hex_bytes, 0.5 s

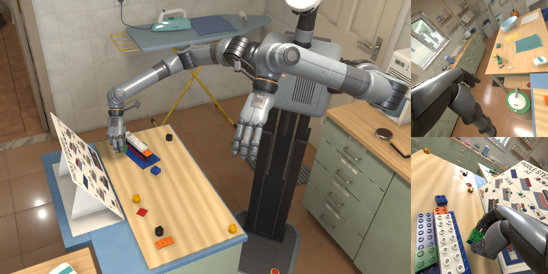R -304 1120 1335, 11 99 -2, -9 -1 -100, 25, tips 17 25 123, 25 67 125, 6 67 124, -13 42 57. L 140 653 826, 0 100 0, 35 0 94, 96, tips 17 13 122, 29 -106 123, 6 -107 125, -18 -107 121. Camera 1191, 3 62 79, 100 -5 0

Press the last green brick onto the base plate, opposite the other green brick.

8567E68028757F7359E2D800800800800800800800800800800800800800800800800800800000800800800800800800800800800800800800
